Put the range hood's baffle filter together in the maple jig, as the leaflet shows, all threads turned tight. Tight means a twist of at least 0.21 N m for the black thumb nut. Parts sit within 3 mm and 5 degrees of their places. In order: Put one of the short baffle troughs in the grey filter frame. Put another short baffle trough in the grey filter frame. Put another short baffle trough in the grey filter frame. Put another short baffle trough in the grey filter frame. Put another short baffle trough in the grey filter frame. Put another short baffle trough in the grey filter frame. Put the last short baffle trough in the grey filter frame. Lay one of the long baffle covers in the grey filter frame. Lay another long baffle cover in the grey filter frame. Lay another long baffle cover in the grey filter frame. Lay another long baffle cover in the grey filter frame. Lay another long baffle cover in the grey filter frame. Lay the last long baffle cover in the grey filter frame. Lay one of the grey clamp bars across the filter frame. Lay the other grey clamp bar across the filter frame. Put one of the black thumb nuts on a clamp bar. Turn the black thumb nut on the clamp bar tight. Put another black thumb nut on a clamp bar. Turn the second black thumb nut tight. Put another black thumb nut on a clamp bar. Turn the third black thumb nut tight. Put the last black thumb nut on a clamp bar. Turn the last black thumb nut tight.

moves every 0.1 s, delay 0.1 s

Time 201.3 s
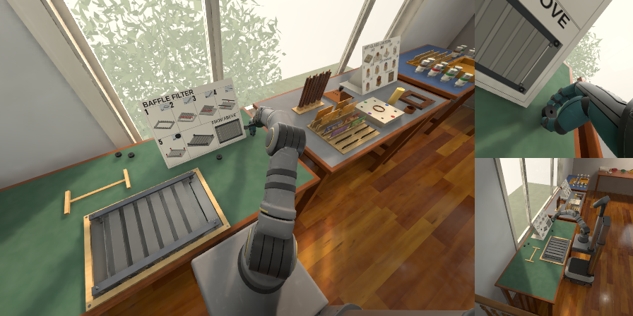C549 R521660432500600500481500598021t513523604i520556605m505557604e532582335

R500467494499498500500
R498458487499493500500t501509498
R489458470499481500500t501508498m500497499
R478464454500468500500i500495499
R464476442500457500500t500507499m500498500
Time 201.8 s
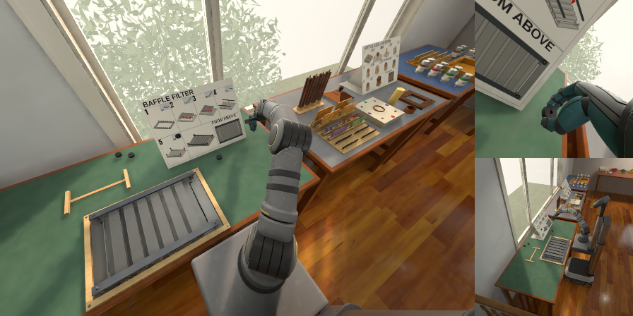C549 R520647427500600499471501596021t513523604i520556605m505557604e536573328

R454486438500450500500t500506499
R446494437500447500500i499496499
R442497439500445501500t501504499i499497499m500499499e521502490
R439498441500445501500t501503500i499498500e515507498
R438499442499444501500t501502500m499500500
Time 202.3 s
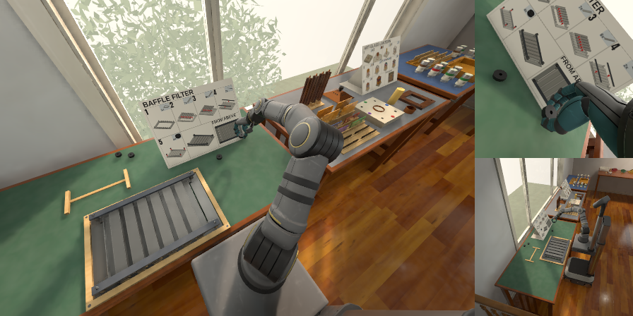C549 R503642405501600500422501563022t512522604i520556605m506557605e543568320

R437499444499445501500
R436500444499444501500t500502499
R435499445499445501500t500501499i500498499m501500500
R435499446499445501500t500501500i500499500
R436499448499447501500
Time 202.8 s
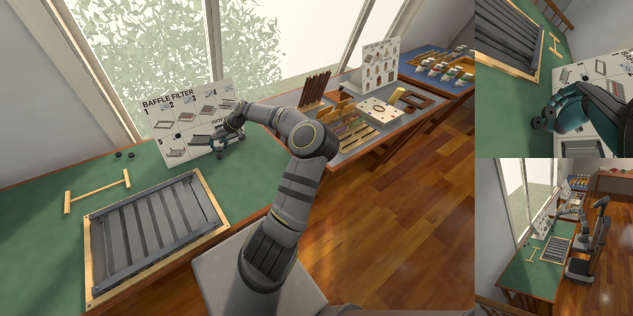C549 R476642381500600500401500485023t512521604i520556605m505558605e541573326

R439500451499449501500t501506499i500497499m500498499
R447500456500455500500
R456501463500463500500m500498500
R469504474500474500500t501504499
R481507484500484500500i499496500
